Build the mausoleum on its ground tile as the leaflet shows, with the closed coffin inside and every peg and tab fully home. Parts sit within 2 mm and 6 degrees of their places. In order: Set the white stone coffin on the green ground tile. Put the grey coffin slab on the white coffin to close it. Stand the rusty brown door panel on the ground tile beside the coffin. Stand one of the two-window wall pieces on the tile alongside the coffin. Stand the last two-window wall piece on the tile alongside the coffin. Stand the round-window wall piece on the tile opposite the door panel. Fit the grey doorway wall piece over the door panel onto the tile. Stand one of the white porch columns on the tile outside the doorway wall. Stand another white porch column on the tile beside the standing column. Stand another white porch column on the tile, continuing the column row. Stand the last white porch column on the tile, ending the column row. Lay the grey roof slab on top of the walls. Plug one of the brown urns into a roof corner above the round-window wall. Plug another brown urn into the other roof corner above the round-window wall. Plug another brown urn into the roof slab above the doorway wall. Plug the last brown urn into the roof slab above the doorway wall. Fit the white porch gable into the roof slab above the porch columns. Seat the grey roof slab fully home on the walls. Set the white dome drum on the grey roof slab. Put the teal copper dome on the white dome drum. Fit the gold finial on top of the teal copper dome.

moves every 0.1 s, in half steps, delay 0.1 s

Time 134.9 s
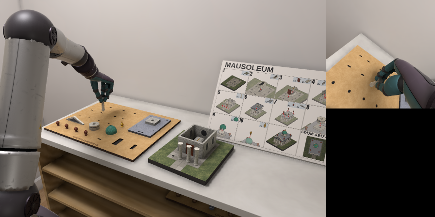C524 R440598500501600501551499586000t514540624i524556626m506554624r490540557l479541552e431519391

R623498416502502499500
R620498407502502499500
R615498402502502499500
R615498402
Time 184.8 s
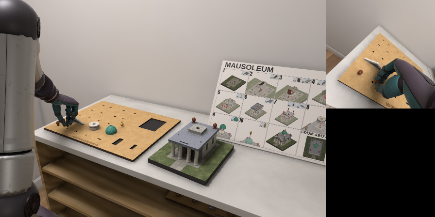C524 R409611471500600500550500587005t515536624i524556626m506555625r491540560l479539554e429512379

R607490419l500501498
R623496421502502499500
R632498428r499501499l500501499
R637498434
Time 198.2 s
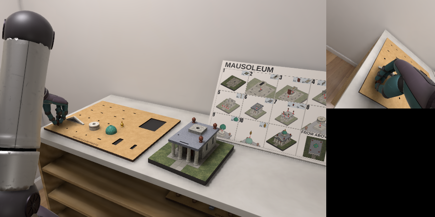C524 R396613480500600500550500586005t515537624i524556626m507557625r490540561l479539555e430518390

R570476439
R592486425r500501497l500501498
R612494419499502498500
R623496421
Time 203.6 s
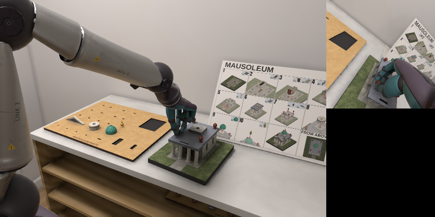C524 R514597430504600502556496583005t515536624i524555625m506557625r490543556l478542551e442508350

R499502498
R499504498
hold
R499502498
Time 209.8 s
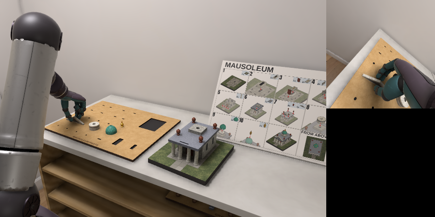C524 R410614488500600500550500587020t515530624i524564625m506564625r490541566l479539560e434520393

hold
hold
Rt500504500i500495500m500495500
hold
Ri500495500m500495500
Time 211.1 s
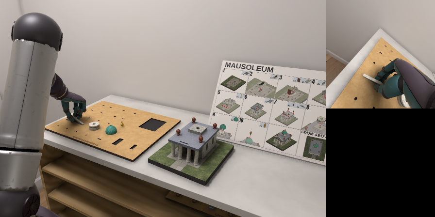C524 R410615488500600500550500587004t515535624i524554626m507555625r490541565l478539559e434520393

Rt502513496m499493497r500500497l501501497
R501494497i499492497m500492496r500500497
R501484497r500500497l500500498
R502468499r500500497l500500498
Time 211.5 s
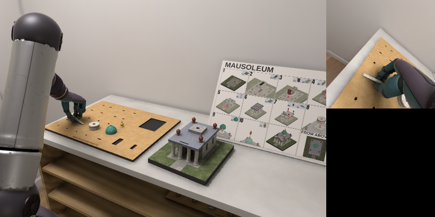C524 R410615488500600500550500587002t515537624i524554625m507554625r490540561l479540555e434520393

R507446501t501513495r500500497l500500498
R519436509
R536438520r500501498l500501498
R559454521
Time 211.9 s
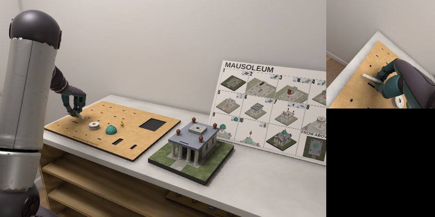C524 R412606490500600500550500587002t515537624i524554625m507554625r490541558l479540553e435519390

R582472516
R604486494500502500500t501513496r499501499l500501499
R619494468
R626498443
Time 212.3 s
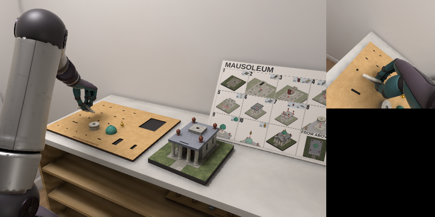C524 R424603491500600500550500586002t515537624i524554625m507554625r490542557l478541552e438518388

R626498428500502500500r500501499e530472425
R625498420e524472423
R623498416500502500500e520476422
R625498416
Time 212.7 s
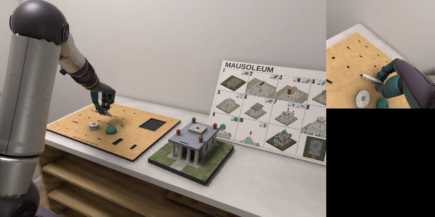C524 R446603480500600500551500586002t515537624i524554625m507554625r490543556l478542551e444513375

R624496414500502500500
R622490413499502498500
R618480410499504498500
R614468409
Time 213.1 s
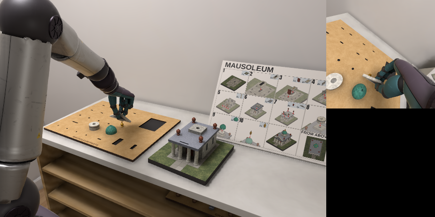C524 R466602466500600500552500585002t515537624i524554625m507554625r490543556l478542551e444510363

R609456407
R604448407
R599442405502502499500
R598444403
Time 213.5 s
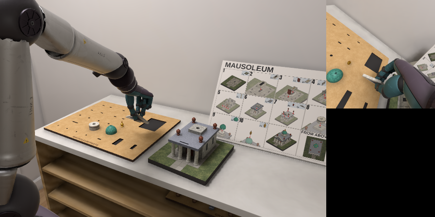C524 R483595452500600500553500585002t515537624i524554625m507554625r490543556l478542551e440507352

R598450401
R600460398
R602472397499502498500
R603482394
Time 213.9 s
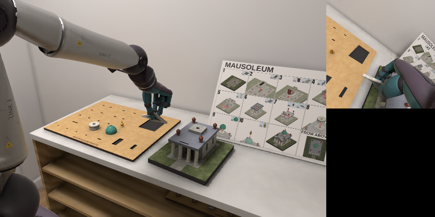C524 R497588439501600501554499584002t515537624i524554625m507554625r490543556l478542551e435507348

R602492395e512502482
R593502405e525502481
R577516420
R554530443
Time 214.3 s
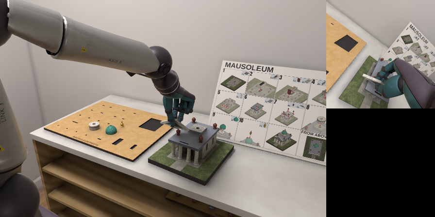C524 R513587424501600500555499584002t515537624i524554625m507554625r490543556l478542551e436507345

R531540465
R515538483
R504524494t502513496
hold
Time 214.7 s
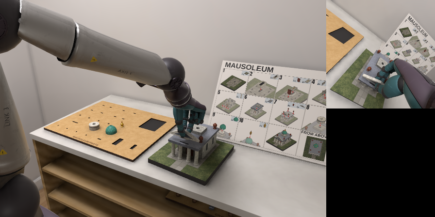C524 R518593418501600500555499584002t515537624i524554625m507554625r490543556l478542551e441507343

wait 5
R497500499
hold
hold
hold
R500504500498502501500
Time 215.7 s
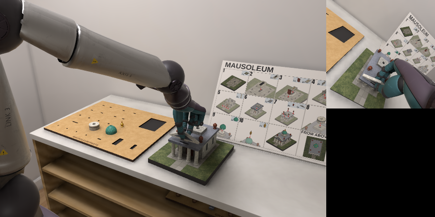C524 R518594418501600500555499584002t516537624i524554625m507554625r490543556l478542551e441507343

R501508502494502502500
R501510502
R500508500
R500506500
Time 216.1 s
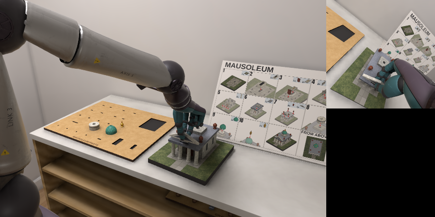C524 R518595419500600498556502583002t516537624i524554625m507554625r490543556l478542551e443508344

R499506498
R499508498
R499508498
R499508498
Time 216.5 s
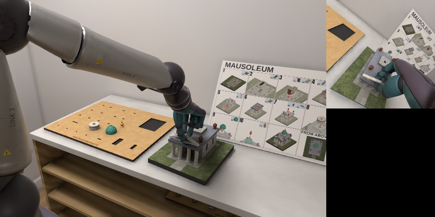C524 R518596419500600498556502583002t516537624i524554625m507554625r490543556l478542551e443508344

R500506500
R500504500
hold
hold
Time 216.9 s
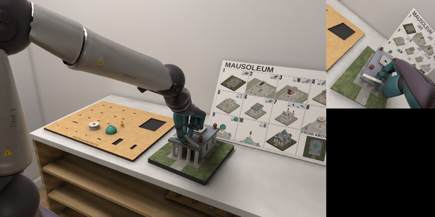C524 R518597419500600498556502583003t516536624i524554625m507554625r490543556l478542551e444508344

Rt502510497i499495498m499495498
Rt501504499i500498499m500498499
R499500498t500499500i500501500m500501500
Rt500497500i500503500m500503500
Rt500495500i500505500m500505500
Rt500483500i500518500m500518500r500500503l501498502
Rt500474500i500526500m500527500r500499504l501498503
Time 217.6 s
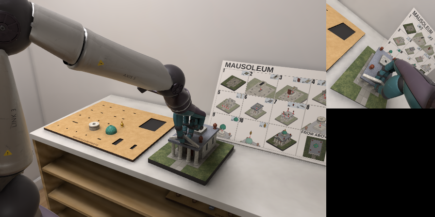C524 R518598419500600498556502583009t516533624i524557625m507557625r490543556l478542551e444508344

Rt500481500i499522500r500498507l500498506
Rm499512500r500499504
Rr500501503l500500503
Rr500500502l501500502
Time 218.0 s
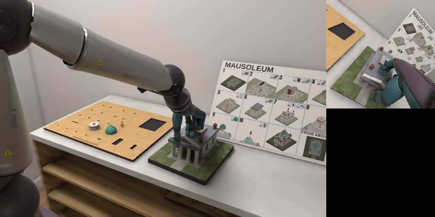C524 R518598419500600498556502583058t515510624i524583626m507584625r490541563l478539557e444508344

Rr500500502
Rl500500502
Rr500499501l500500501
R499494498r500499501
R499478498
R500458500
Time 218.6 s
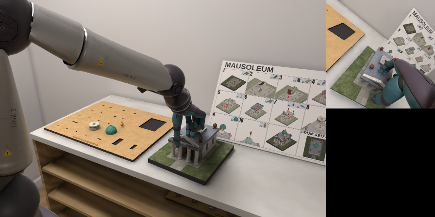C524 R518597419500600498556502583060t516510624i523584625m506585626r490540566l479539560e444508344

R506442508
R513436521
R533446547503500501500
R550466573
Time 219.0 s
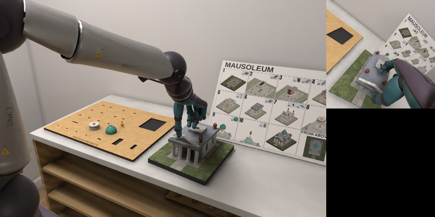C524 R520588421500600498555502583060t516510624i523584625m506585626r490540566l479539560e443508344

R560492588504500500500
R559514586
R544532564
R527538539502500499500
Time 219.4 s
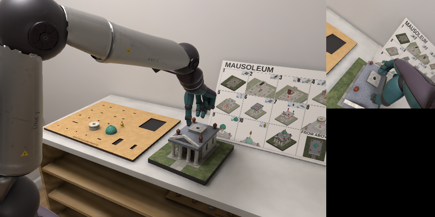C524 R528587433500600499555501583060t516510624i523584625m506585626r490540566l479539560e454511347

R511530517
R504516505
hold
hold
